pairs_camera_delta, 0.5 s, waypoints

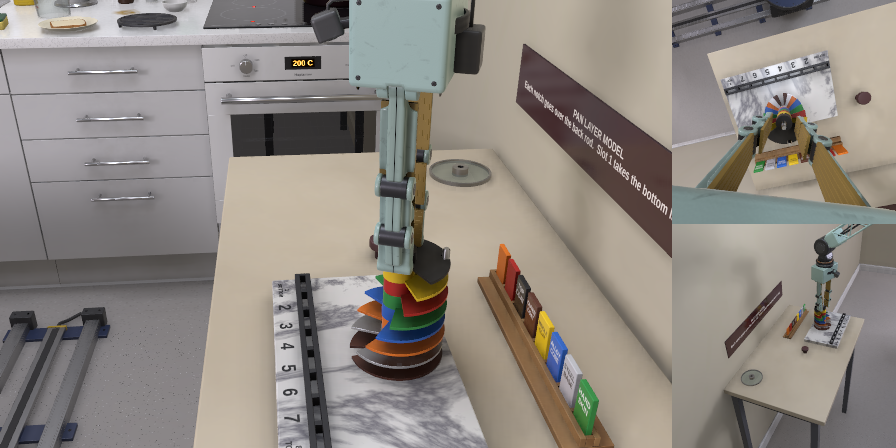R 65 11 688, 0 88 47, 29 -45 85, 46. Base. Camera 1377, 0 -88 -47

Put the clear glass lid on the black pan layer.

position x=+7 y=-59 z=-5 rotation rx=+0.0 ry=-0.6 rz=+0.0 grip=-4 | base forward=+0 left=+0 turn_left=+0.0
